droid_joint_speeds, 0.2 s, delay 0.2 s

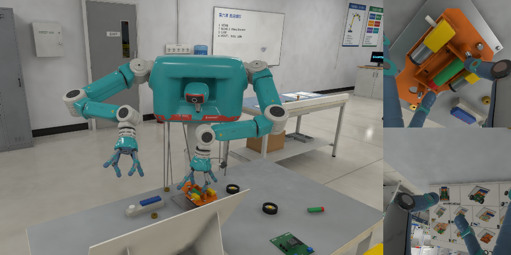R joints 41 58 -54 118 32 -72 7, 502 -265 1049, 62 2 -78, 37 87 32, 32, tips 0 -23 123, 96 0 109, 0 23 123, -92 0 112. L joints 60 17 -77 89 60 -77 -64, 384 -6 938, 4 -11 -99, 84 55 -2, 53, tips 0 37 122, 91 0 113, 0 -30 121, -90 0 114. Torso joints 621. Base. Camera 1396 -61 1498, -95 2 -30, 2 100 2

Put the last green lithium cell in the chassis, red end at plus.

[0.00, 0.01, 0.00, 0.00, 0.00, 0.00, 0.00, 0.74, 0.000, 0.000, 0.000, 0.000, 0.000, 0.000, 0.000, 0.000, 0.000, 0.000, 0.000, 0.000, -0.32, 0.81, -0.02, 1.08, -0.97, 0.07, 0.85, 0.38, 0.000, 0.000, 0.000, 0.000, 0.000, 0.000, 0.000, 0.000, 0.000, -0.009, 0.000, -0.005, 0.000, 0.000, 0.000, 0.00]
